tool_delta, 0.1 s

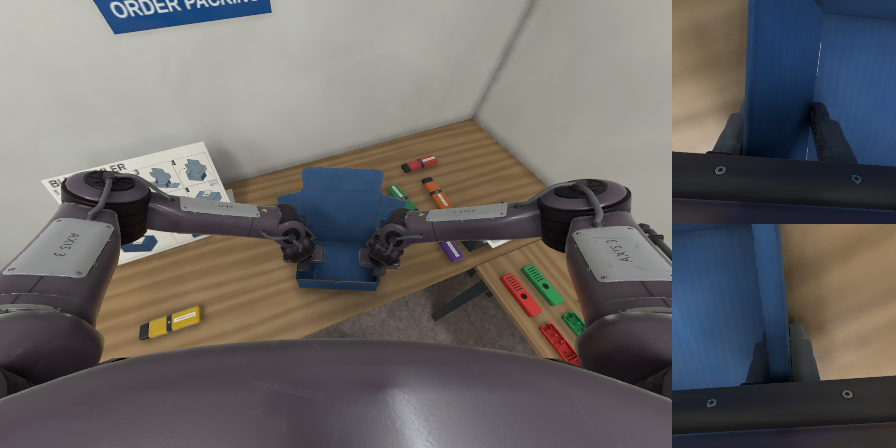R 123 738 315, 1 98 22, 100 1 -5, 9. L -88 726 327, 1 97 26, 100 0 -4, 46. Base. Head 0 57. Camera 757, 0 84 54, 100 0 0

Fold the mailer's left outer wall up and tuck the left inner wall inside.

R498503515499504500499 L502492500500500500490 B500500500
